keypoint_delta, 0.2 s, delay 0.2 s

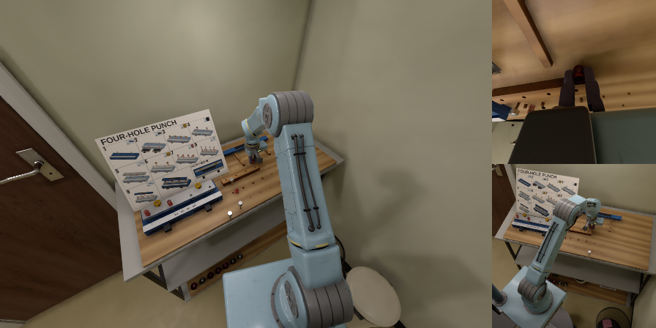R 28 600 621, 0 100 -1, 85 0 52, 14. Head -12 45. Camera 642, 0 71 71, 100 0 0

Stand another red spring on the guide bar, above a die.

R461453465511500506487500492 E500500
